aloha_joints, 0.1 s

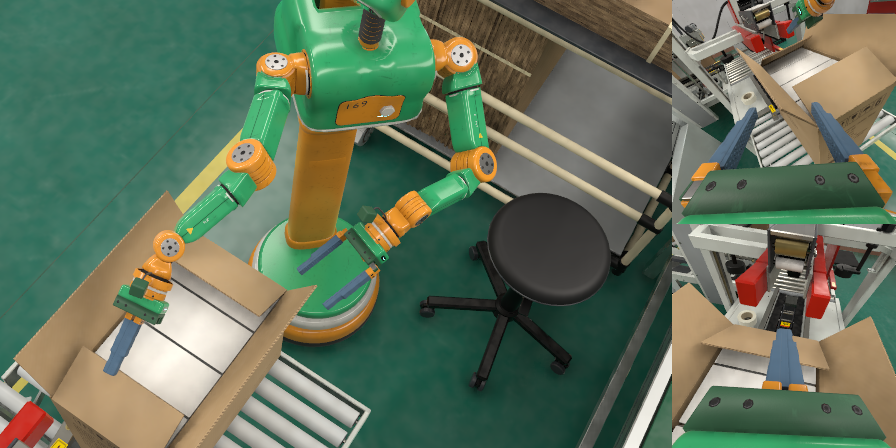R joints 98 17 115 49 124 25 -67, 554 -549 1071, 71 -54 -45, -60 -80 0, 0. L joints 59 7 -60 84 -121 40 -15, 458 -171 1065, 38 -85 -37, -93 -34 -17, 80. Torso joints 842. Camera 1079 -425 2481, -46 20 -87, 21 97 11
[1.032, 0.125, -1.051, 1.471, -2.104, 0.699, -0.267, 1.00, 1.709, 0.292, 2.013, 0.854, 2.166, 0.435, -1.175, 0.00, 0.842]

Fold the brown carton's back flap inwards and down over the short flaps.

[1.047, 0.005, -1.110, 1.270, -2.085, 0.589, -0.431, 1.00, 1.624, 0.308, 2.023, 0.812, 2.278, 0.410, -1.231, 0.00, 0.842]
